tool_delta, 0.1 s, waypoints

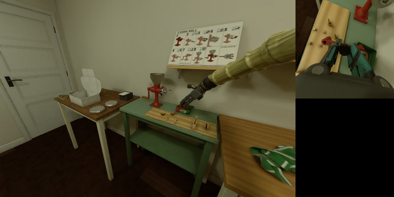R 287 302 706, -46 79 40, 57 -8 82, 29. Camera 1284, 0 36 93, 100 0 0

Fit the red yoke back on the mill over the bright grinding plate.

R525549508496539505471
